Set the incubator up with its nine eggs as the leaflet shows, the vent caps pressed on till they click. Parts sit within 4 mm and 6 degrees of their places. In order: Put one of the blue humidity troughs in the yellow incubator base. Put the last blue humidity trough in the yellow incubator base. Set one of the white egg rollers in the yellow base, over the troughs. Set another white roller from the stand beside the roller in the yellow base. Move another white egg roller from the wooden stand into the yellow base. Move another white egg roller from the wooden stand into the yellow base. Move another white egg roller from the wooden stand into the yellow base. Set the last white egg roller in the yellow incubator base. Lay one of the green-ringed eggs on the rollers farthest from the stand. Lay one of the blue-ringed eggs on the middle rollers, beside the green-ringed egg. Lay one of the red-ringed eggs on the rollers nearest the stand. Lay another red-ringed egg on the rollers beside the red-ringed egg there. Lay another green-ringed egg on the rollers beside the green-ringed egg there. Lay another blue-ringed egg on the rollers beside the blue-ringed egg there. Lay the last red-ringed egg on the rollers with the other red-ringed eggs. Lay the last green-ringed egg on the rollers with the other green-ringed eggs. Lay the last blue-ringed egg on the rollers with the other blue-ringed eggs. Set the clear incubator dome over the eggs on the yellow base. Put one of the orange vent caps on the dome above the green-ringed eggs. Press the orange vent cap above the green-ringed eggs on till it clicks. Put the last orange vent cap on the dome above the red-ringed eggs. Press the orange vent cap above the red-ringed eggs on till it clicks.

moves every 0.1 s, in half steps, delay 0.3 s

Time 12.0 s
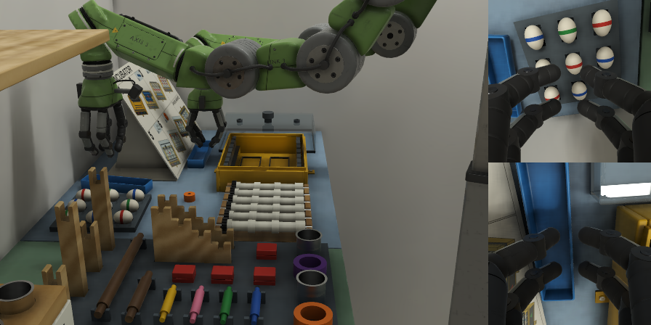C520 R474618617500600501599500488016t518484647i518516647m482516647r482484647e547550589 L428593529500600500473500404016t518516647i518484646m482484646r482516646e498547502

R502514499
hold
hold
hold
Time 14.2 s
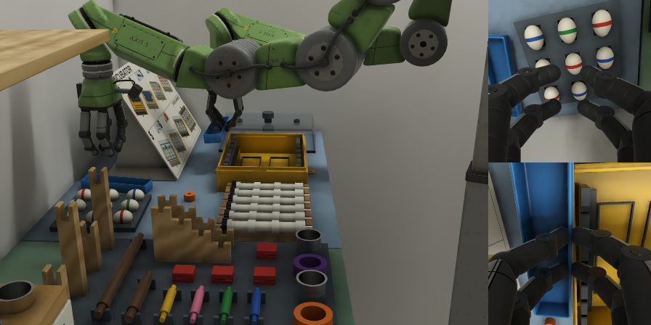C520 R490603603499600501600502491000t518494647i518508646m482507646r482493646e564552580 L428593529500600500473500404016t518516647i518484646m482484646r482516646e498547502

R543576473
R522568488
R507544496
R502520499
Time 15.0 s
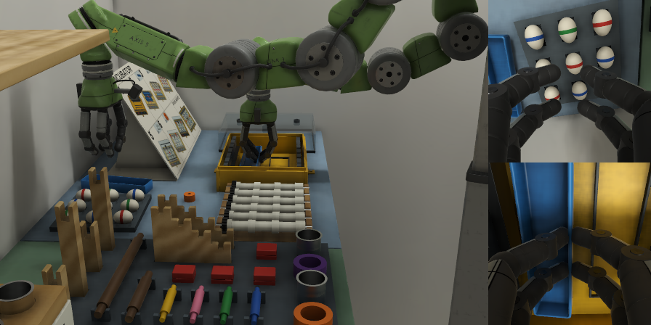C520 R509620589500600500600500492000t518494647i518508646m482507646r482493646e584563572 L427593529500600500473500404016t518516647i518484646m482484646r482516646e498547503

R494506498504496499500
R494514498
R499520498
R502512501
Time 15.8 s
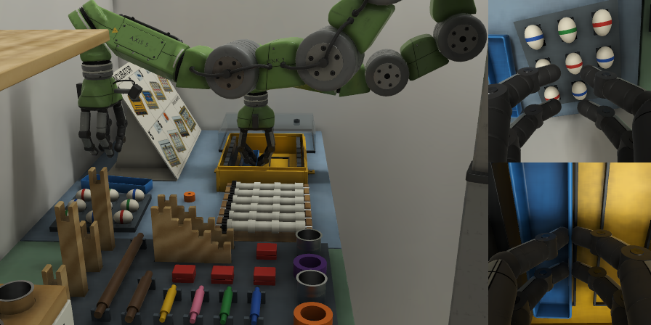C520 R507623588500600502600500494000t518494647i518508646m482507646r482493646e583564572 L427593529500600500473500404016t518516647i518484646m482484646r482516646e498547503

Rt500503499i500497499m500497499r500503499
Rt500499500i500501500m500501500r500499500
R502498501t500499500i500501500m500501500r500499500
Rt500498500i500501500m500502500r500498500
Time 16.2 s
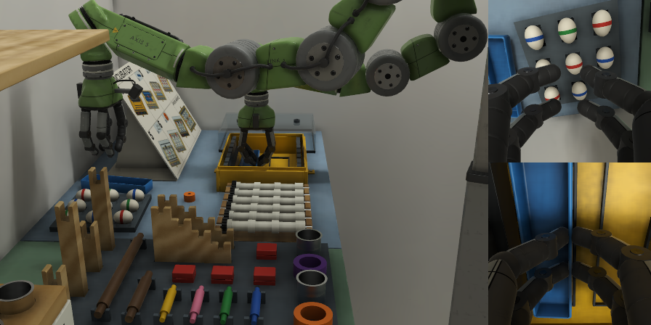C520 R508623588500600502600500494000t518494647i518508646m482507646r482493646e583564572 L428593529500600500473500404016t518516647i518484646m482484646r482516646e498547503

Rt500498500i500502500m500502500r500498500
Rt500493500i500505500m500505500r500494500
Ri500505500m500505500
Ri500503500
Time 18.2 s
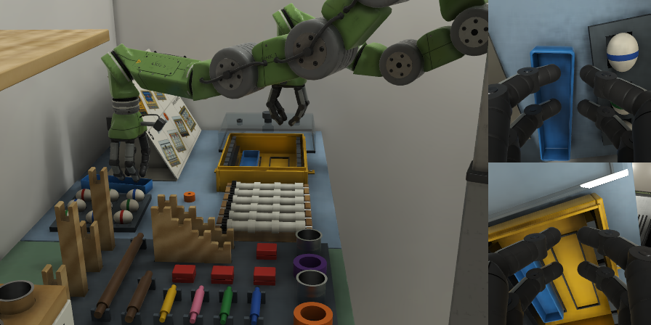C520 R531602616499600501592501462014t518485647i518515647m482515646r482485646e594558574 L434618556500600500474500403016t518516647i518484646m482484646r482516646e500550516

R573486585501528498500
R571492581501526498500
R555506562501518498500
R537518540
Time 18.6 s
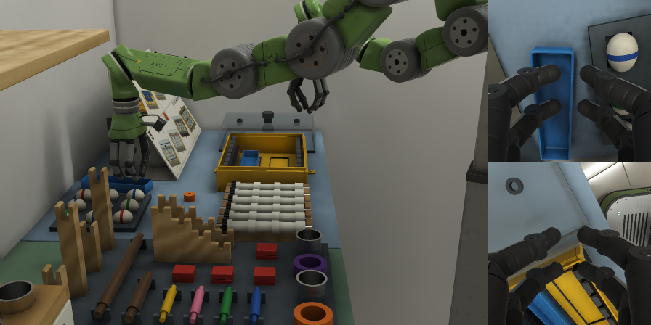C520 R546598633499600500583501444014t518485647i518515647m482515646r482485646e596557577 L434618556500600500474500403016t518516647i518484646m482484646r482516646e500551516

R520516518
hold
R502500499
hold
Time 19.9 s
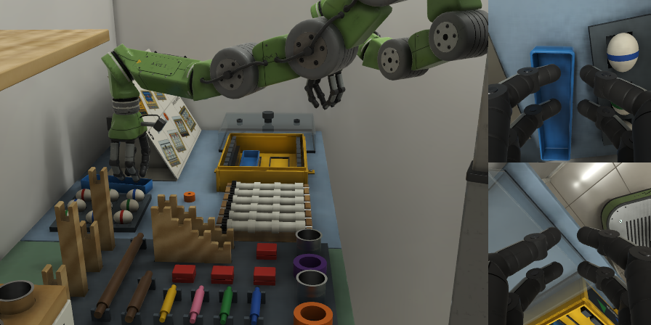C520 R558600647500600500575500433014t518485647i518515647m482515646r482485646e596558582 L434618556500600500474500403016t518516647i518484646m482484646r482516646e500551516

L499528498
L501518498
hold
L503498497
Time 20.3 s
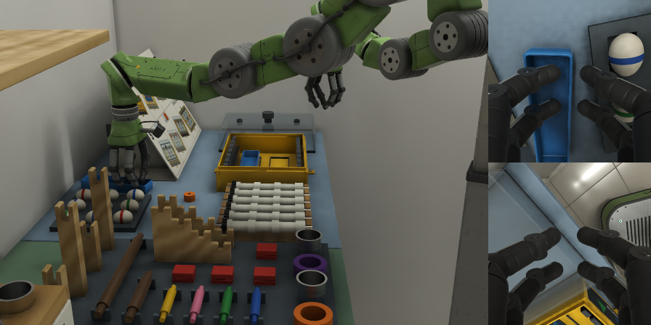C520 R558600647500600500575500433014t518485647i518515647m482515646r482485646e596558582 L433623556500600500474500403016t518516647i518484646m482484646r482516646e499551516

hold
Lt500497500i500502500m500502500r500498500
L502498499t500494500i500504500m500505500r500496500
hold
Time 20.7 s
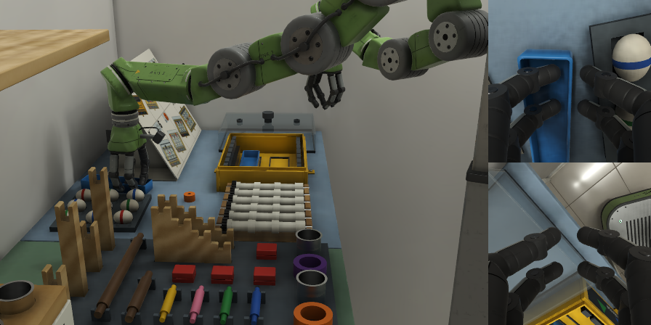C520 R558600647500600500575500433014t518485647i518515647m482515646r482485646e596558582 L433625556500600500474500403016t518516647i518484646m482484646r482516646e499551516

Lt500494500i500504500m500505500r500496500
Lt500495500i500504500m500505500r500496500
Lt500495500i500504500m500505500r500496500
L503494497t500496500i500504500m500505500r500496500
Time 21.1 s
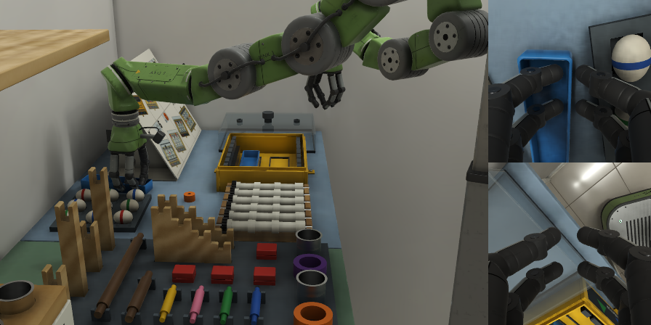C520 R558600647500600500575500433014t518485647i518515647m482515646r482485646e596558582 L433625555500600500474500403009t518511647i518487646m482488647r482513646e499551516

L505474495t500499499i500502500m500500499r500496500
L510448493t500497499i500502499m500503499r500498499
L532422484501500498500t500494497i500508497m500508496r500494497
L558408471t500490496i500512494m500514494r500490495e544528477
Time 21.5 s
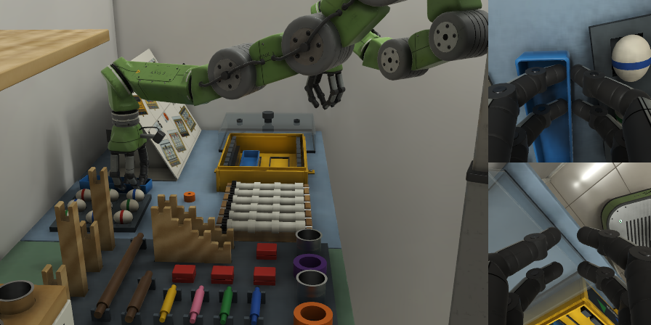C520 R558600647500600500575500433014t518485647i518515647m482515646r482485646e596558582 L433625555500600500474500403001t518507647i518490647m482492647r482509646e499551516

L578408460500502500500t500490495i500515493m500515493r500488494
L587418456500508500500i500514494m500513494
L599436460499528498500
L606456472497550497500
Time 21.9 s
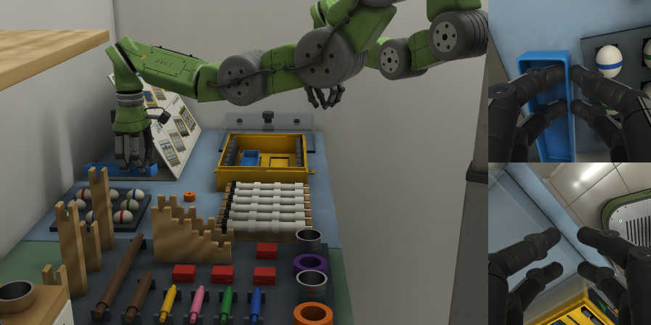C520 R558600647500600500575500433014t518485647i518515647m482515646r482485646e596558582 L439611552500600501474501403000t518505647i518491647m482493646r482508646e505555512

L611482498497562497500
L613504528499564498500
L609522548499566498500
L604528557499566498500
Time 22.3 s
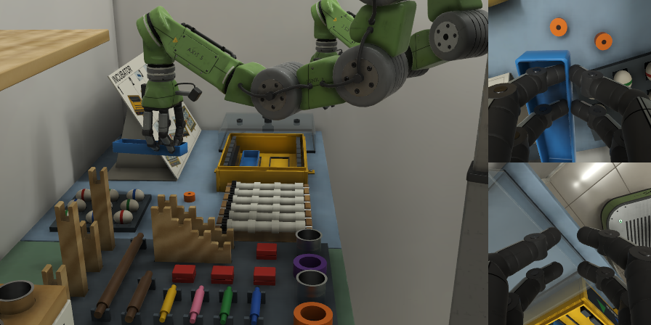C520 R558600647500600500575500433014t518485647i518515647m482515646r482485646e596558582 L459597545499600501456500410000t518505646i518491646m482494646r482508646e521559504

L601532562499566498500
L600534564501566498500
L602534567501564498500
L602536565501562498500
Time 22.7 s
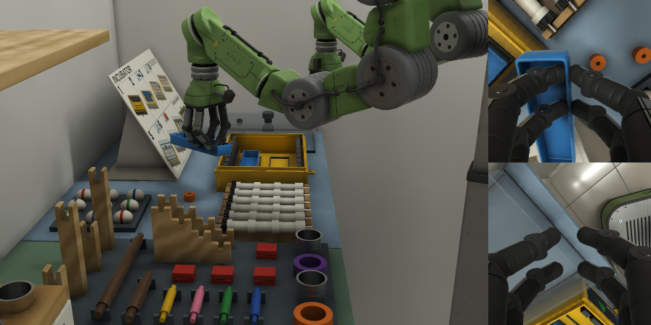C520 R558600647500600500575500433014t518485647i518515647m482515646r482485646e595558582 L481600553499600500420499439000t518505646i518491646m482494646r482508646e534563503

L598544564501560498500
L588552556501552498500
L562554538502534499500
L532550520
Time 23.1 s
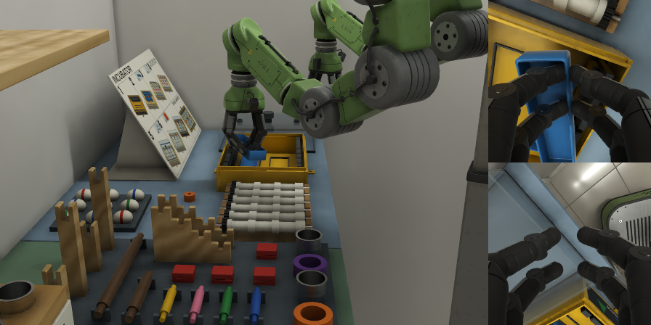C520 R558600647500600500575500433014t518485647i518515647m482515646r482485646e595558582 L502607566499600499402499482000t518505646i518491646m482494646r482508646e542569505

L511530505
L502510499
L501500498502500501500
hold
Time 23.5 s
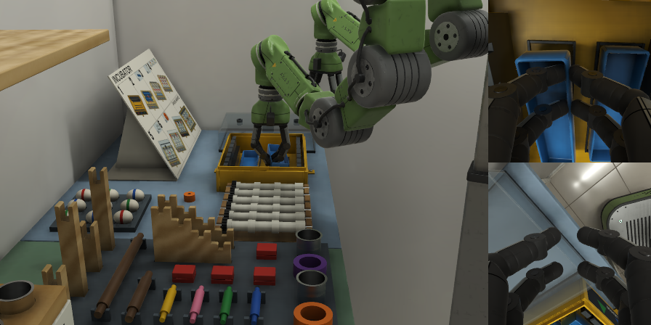C520 R558600647500600500575500433014t518485647i518515647m482515646r482485646e595558582 L516618575500600499400500508000t518505646i518491646m482494646r482508646e546575507

hold
hold
hold
L499498496
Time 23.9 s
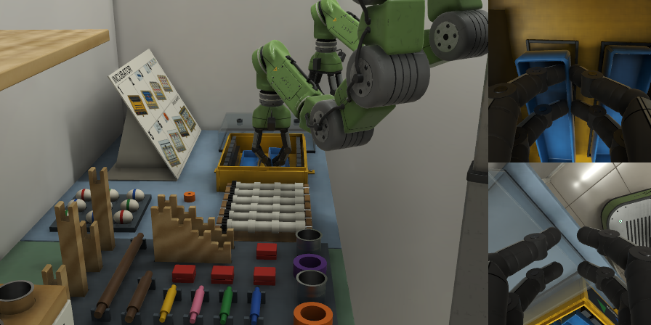C520 R558600647500600500575500433014t518485647i518515647m482515646r482485646e596558582 L516620576500600500400500508000t518505646i518491646m482494646r482508646e546575507

hold
R501498496 L499498496
hold
hold
hold
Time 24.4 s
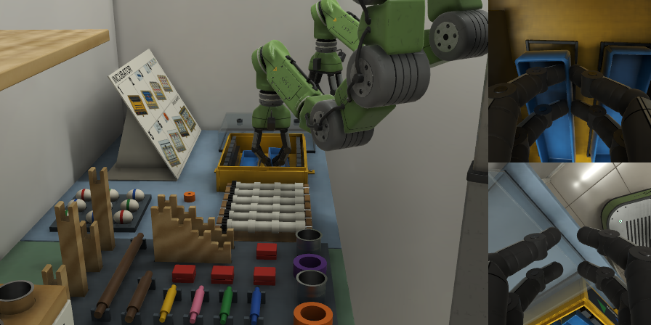C520 R558600647500600500575500433014t518485647i518515647m482515646r482485646e595558582 L516620575500600500400500508000t518505646i518491646m482494646r482508646e546575507

L501500496502504499500
L501500496506510500500t500492496i500514493
L501500496509512498500
L501500496509510498500
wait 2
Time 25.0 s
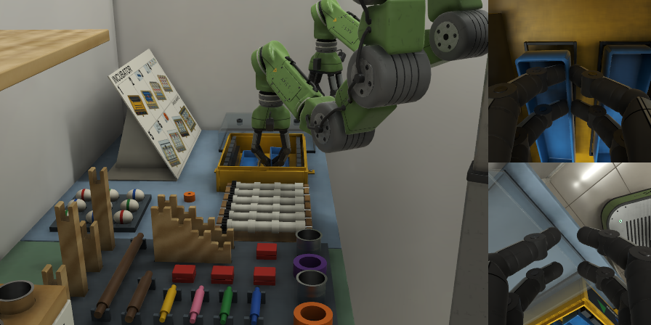C520 R558600647500600500575500433014t518485647i518515647m482515646r482485646e596558582 L516620575500600503401500512000t518505646i518491646m482494646r482508646e547576506

hold
L501506498
L501512498
L501516496
L501512496
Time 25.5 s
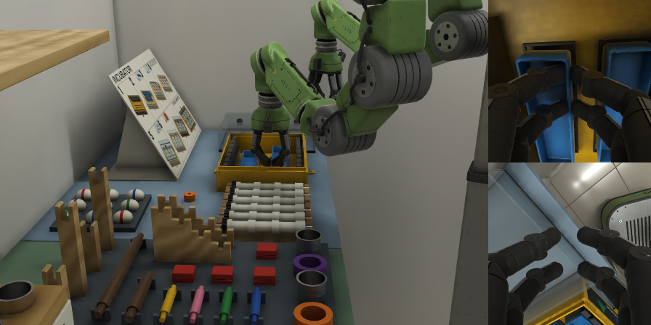C520 R558600647500600500575500433014t518485647i518515647m482515646r482485646e596558582 L516620575501600506401500515000t518505646i518491646m482494646r482508646e547577504

L501508498
hold
hold
hold
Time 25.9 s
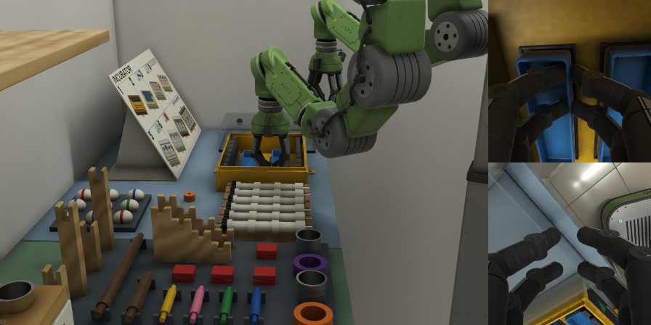C520 R558600647500600500575500433014t518485647i518515647m482515646r482485646e596558582 L516623575501600505401500515000t518505646i518491646m482494646r482508646e547578504

Lt500495498i500506497m500506497r500493497
Lt500499500i500500501m500500501r500499500
Lt500501500i500499500m500499500r500501500
Lt500502500i500499500m500498500r500501500
Lt500502499i500498499m500498499r500502499
Lt500502500i500497500m500497500r500502500
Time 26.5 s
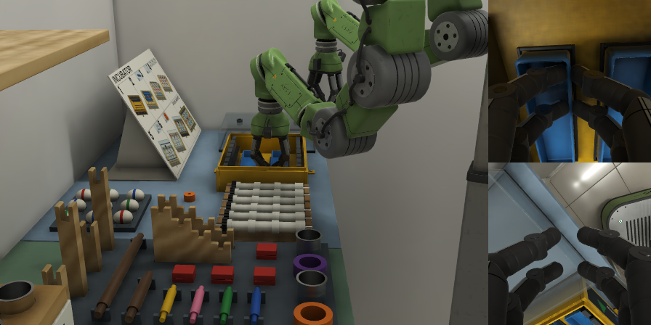C520 R558600647500600500575500433014t518485647i518515647m482515646r482485646e596558582 L516623575501600505401500515000t519507647i518491646m482493647r482510646e547578504

Lt500507499i500494500m500494500r500506499
Lt500506500i500496501m500494501r500506501
Lr500503501
Lr500500501
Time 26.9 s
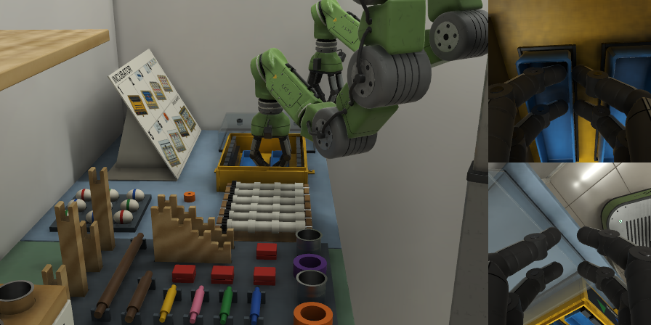C520 R558600647500600500575500433014t518485647i518515647m482515646r482485646e596558582 L516624575501600506401500515005t519510647i518488646m482491646r482512646e547578504

L501488496
L501472496m500499500
L499452489500490500500
L495434474498474499500
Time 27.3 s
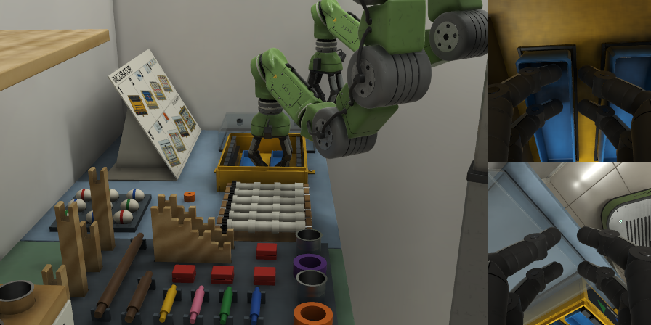C520 R558600647500600500575500433014t518485647i518515647m482515646r482485646e596558582 L516623575501600505401500515014t519515647i518485647m482486647r482516647e547578504

L492438456499456498500
L489458443497444497500
L490480435497436497500
L488492432497434497500
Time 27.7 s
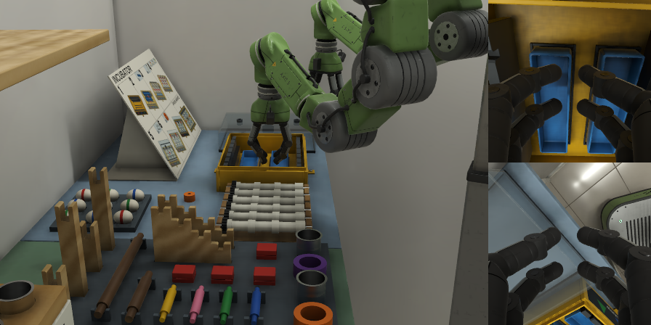C520 R558600647500600500575500433014t518485647i518515647m482515646r482485646e596558582 L515613572500600505400500503014t519515647i518485647m482485647r482515647e547575503

L488498432497434497500
L486500432497434497500
L486502432496434499500
L488502432496434499500
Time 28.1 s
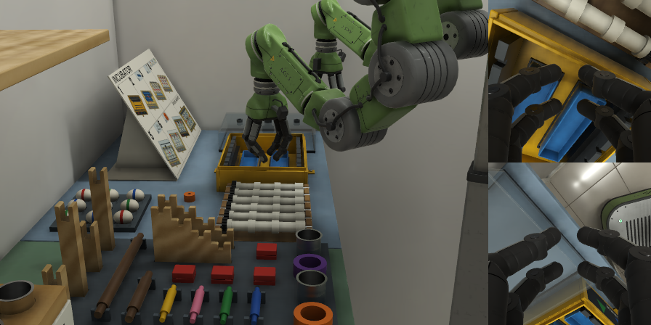C520 R558600647500600500575500433014t518485647i518515647m482515646r482485646e596558582 L513609559500600504409502459014t519515647i518485647m482485647r482515647e549571495

L490502433496434499500
L488502432496436499500
L488504432498436499500
L488508432498436501500
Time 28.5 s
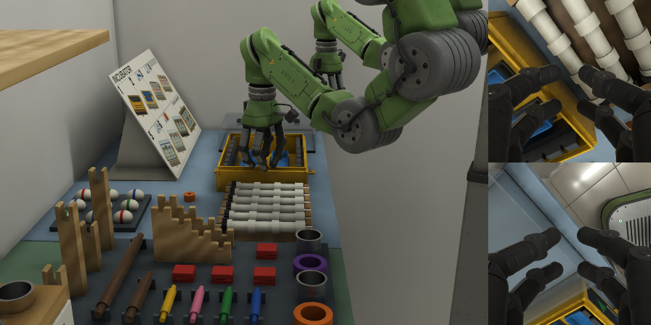C520 R558600647500600500575500433014t518485647i518515647m482515646r482485646e595558582 L510609545500600502439502421014t519515647i518485647m482485647r482515647e554569486

L490518439496446501500
L492530450498466501500
L495530467500484500500
L498516485
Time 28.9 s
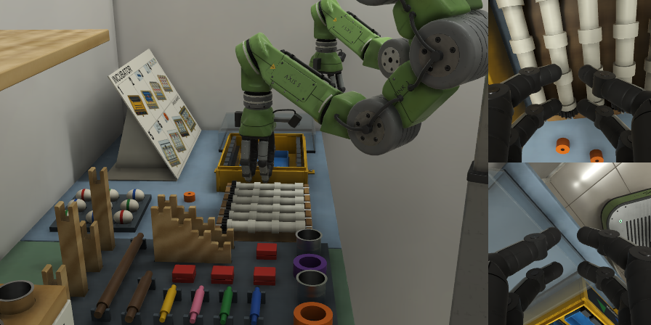C520 R558600647500600500575500433014t518485647i518515647m482515646r482485646e595558583 L507610531500600501481501402014t519515647i518485647m482485647r482515647e559567479

L501504496
hold
hold
hold
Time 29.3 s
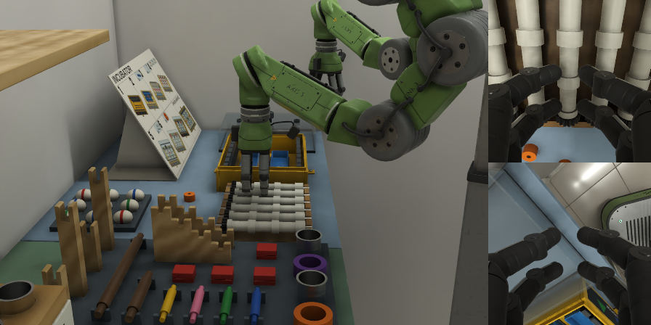C520 R558600647500600500575500433014t518485647i518515647m482515646r482485646e595558583 L506615525500600501492501400014t519515647i518485647m482485647r482515647e563569476

L500506500t500503500i500497500m500497500r500502500
L500514500t500505500i500495500m500495500r500505500
L498518499
L498518499
L500520500
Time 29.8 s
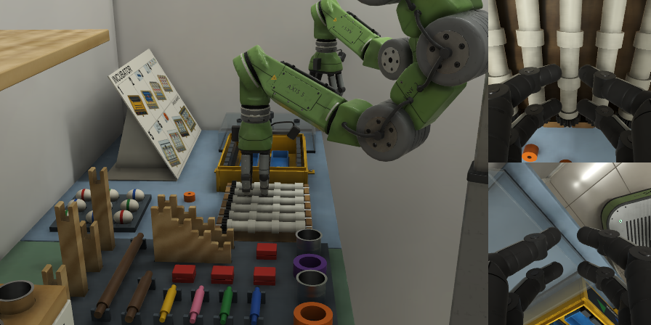C520 R558600647500600500575500433014t518485647i518515647m482515646r482485646e595558582 L506616526500600500492500400015t519516647i518484647m482485647r482516647e563569476

L502522499
L501514498
L501504498500500500500
hold
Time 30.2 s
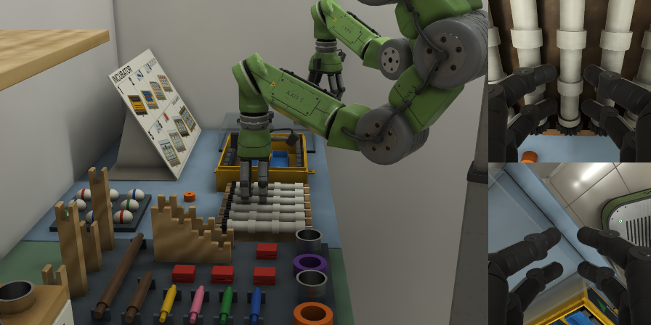C520 R558600647500600500575500433014t518485647i518515647m482515646r482485646e595558582 L505620526500600500492500400024t519520647i518480647m482480647r482520647e563571476

Lm500498500
hold
Lt500497500i500502500m500502500r500497500
Lt500495500i500504500m500504500r500495500
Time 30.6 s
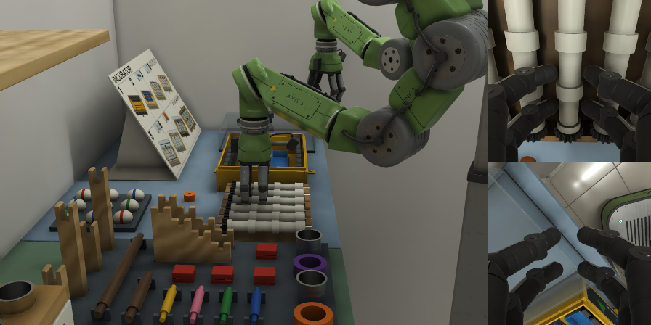C520 R558600647500600500575500433014t518485647i518515647m482515646r482485646e595558582 L505621526500600500492500400023t519520647i518481646m482481647r482520647e563571476

Lt500495500r500495500
Lt500495500i500504500m500504500r500495500
Lt500498499i500503499m500503499r500496498
L502500499t500493497i500509496m500510496r500490496
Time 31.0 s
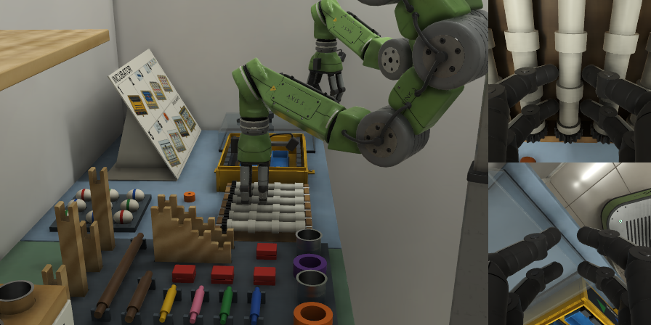C520 R558600647500600500575500433014t518485647i518515647m482515646r482485646e595558582 L505622526500600500492500400019t519517647i518483646m482483646r482518647e563571476

Lt500489495i500515493m500516493r500484493
Lt500489495i500516493m500516493r500484493
L501496498i500515494
L501480498
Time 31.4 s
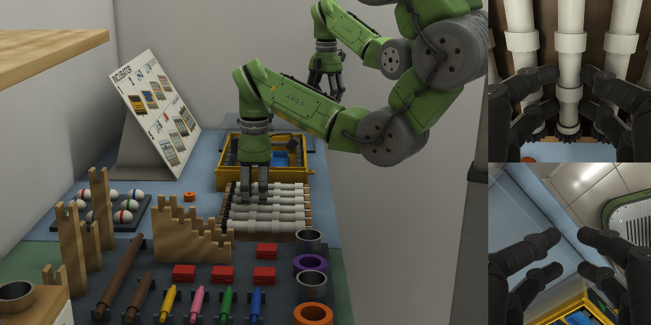C520 R558600647500600500575500433014t518485647i518515647m482515646r482485646e595558582 L505622526500600500492500400016t519515647i518484646m482484646r482516647e563571476

L501458502
L504436524
L504426551
L504442582502500499500
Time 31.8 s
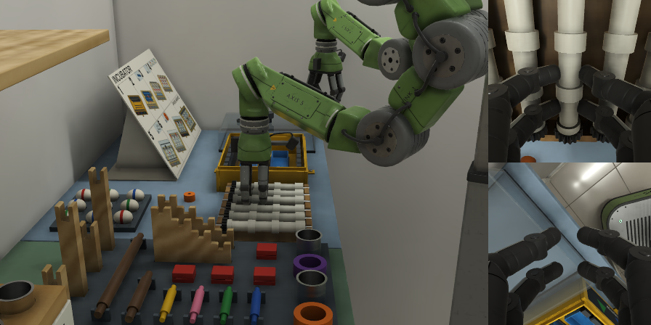C520 R558600647500600500575500433014t518485647i518515647m482515646r482485646e595558582 L505620526500600500492500400014t519515646i518485646m482485646r482515646e563571476

L504468603504500499500
L504486616506500500500e453494563
Re500500500 L504492618506500500500e455500570
L504494618506500500500
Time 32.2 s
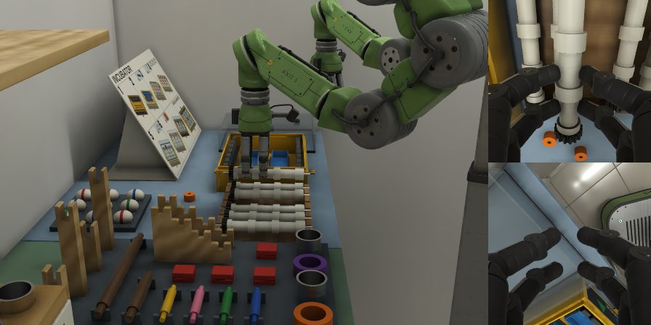C520 R558600647500600500575500433014t518485647i518515647m482515646r482485646e595558582 L506607536500600501492501400014t519515646i518485646m482485646r482515646e557564482

L504494618506500500500
L506494616508500500500
L506494618
L504494618508500500500
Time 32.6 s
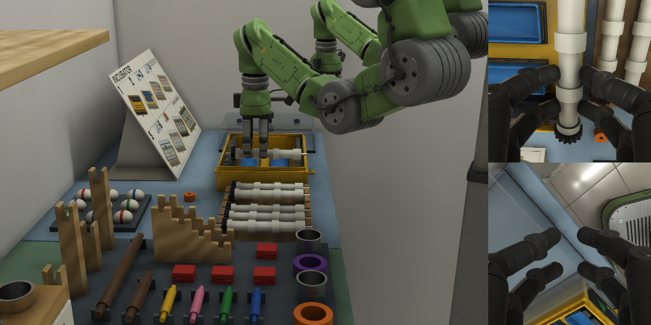C520 R558600647500600500575500433014t518485647i518515647m482515646r482485646e595558582 L507605561500600503492503400014t519515646i518485646m482485646r482515646e547563496

L504494618
L502498615508500500500
L502504609
L502516580
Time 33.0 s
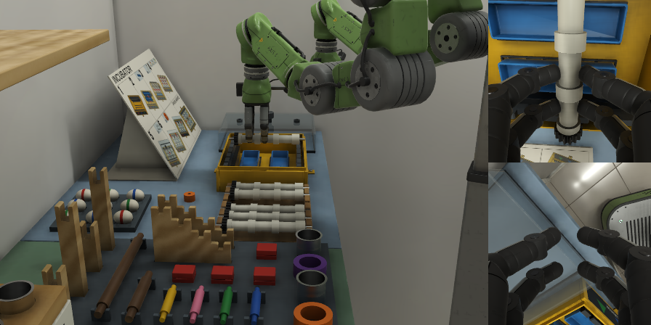C520 R558600647500600500575500433014t518485647i518515647m482515646r482485646e596558582 L508604586501600506492506401014t519515646i518485646m482485646r482515646e541558514

L501524548
L500520521
L499508504504500501500
hold
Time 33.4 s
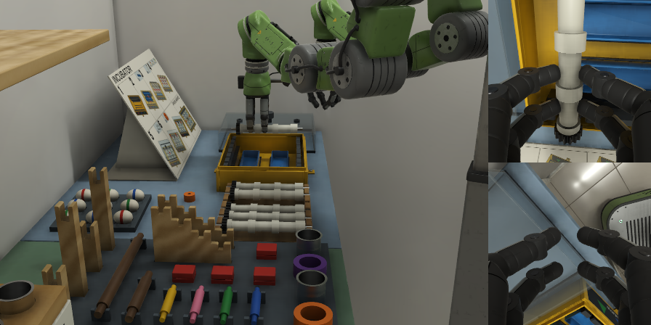C520 R558600647500600500575500433014t518485647i518515647m482515646r482485646e596558582 L509606608501600509492509401014t519515646i518485646m482485646r482515646e537552531

hold
L497504497
L497512497
L497520497
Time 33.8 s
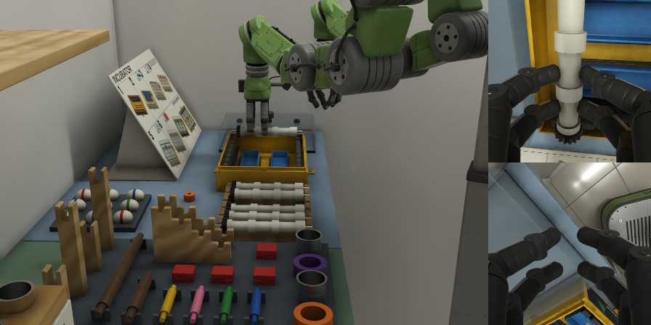C520 R558600647500600500575500433014t518485647i518515647m482515646r482485646e596558582 L509608611501600510492510401014t519515646i518485646m482485646r482515646e537553533

L499524498
L499526496
L501524496502502501500
L501516496
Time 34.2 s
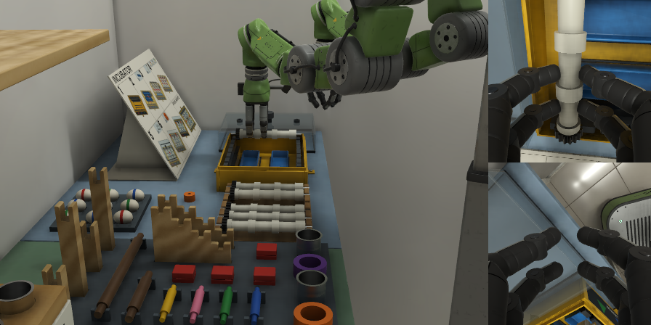C520 R558600647500600500575500433014t518485647i518515647m482515646r482485646e596558582 L508611611501599510492510401014t519515646i518485646m482485646r482515646e537554533

hold
hold
Lt500492497i500512496m500512496r500489496
Lt500497499i500504499m500504499r500496499
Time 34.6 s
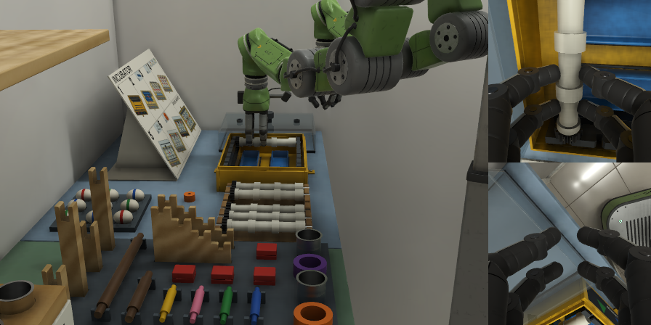C520 R558600647500600500575500433014t518485647i518515647m482515646r482485646e596558582 L508616610501599511491511401014t519514646i518485646m482485646r482515646e537556532

Lt500501500i500499500m500499500r500501500
Lt500501500i500499500m500499500r500501500
Lt500502500i500498500m500498500r500502500
Lt500502500r500502500
L501500498
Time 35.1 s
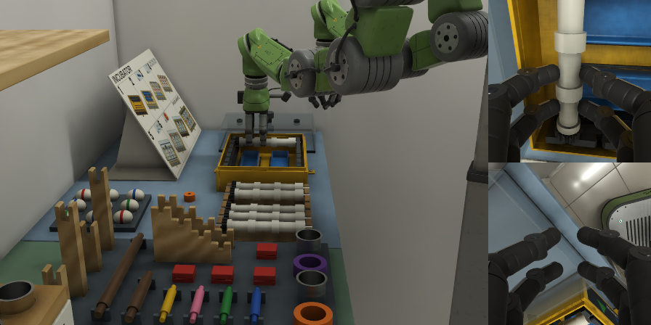C520 R558600647500600500575500433014t518485647i518515647m482515646r482485646e596558582 L508616610501599511491511401016t519515646i518484646m482484646r482516646e537556532

hold
L501494498t500501500i500499500m500499500r500501500
L501482498t500502500r500502500
L502466492i500499500m500498500
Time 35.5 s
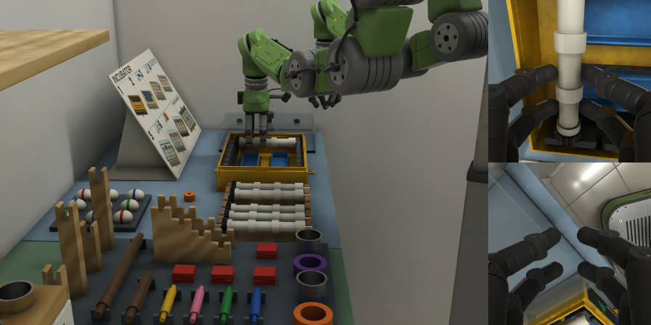C520 R558600647500600500575500433014t518485647i518515647m482515646r482485646e596558582 L508616610501599511491511401020t519518646i518482646m482482646r482518646e537556532

L501454461e506504473
L500454427i500499500e511518447
L500470398e515532425
Re499502502 L501490382e522534409
